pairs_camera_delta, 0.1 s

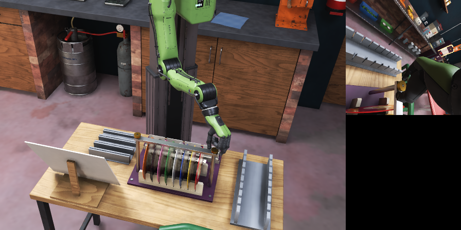R 162 132 1421, -24 89 39, 75 43 -51, 22, tips 16 21 124, 15 73 125, 6 43 74, -10 40 66. Base. Camera 1956, 4 -80 -60

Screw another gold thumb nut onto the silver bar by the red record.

position x=-1 y=+0 z=-1 rotation rx=-1.1 ry=-1.9 rz=-0.2 grip=-1 thumb thumb_x=+0 thumb_y=+0 thumb_z=+0 index index_x=+0 index_y=+0 index_z=+0 middle middle_x=+0 middle_y=+0 middle_z=-1 ring ring_x=+0 ring_y=+0 ring_z=+0 | base forward=+0 left=+0 turn_left=+0.0
